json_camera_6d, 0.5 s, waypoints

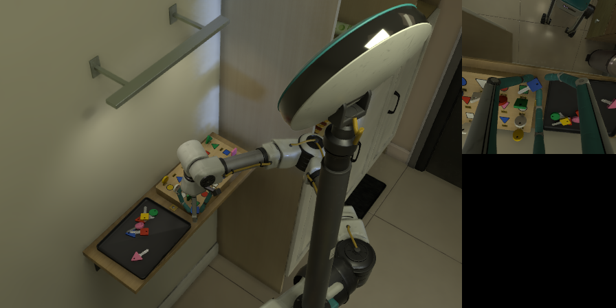R -118 194 1804, -3 64 77, -85 38 -35, 30, tips 0 -20 199, 19 11 199, -20 12 199. Base. Camera 1514, 3 -67 -74
{"arm": {"position": [-0.118, 0.194, 1.804], "rotation": [0.519, 0.664, -0.538, -0.854, 0.383, -0.351], "gripper": 0.030, "thumb": [0.000, -0.020, 0.199], "index": [0.019, 0.011, 0.199], "middle": [-0.020, 0.012, 0.199]}, "base": [0.000, 0.000, 0.000]}

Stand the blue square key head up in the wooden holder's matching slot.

{"arm": {"position": [-0.119, 0.196, 1.804], "rotation": [0.512, 0.802, -0.308, -0.858, 0.463, -0.220], "gripper": 0.028, "thumb": [0.000, -0.019, 0.199], "index": [0.019, 0.011, 0.199], "middle": [-0.018, 0.010, 0.199]}, "base": [0.000, 0.000, 0.000]}
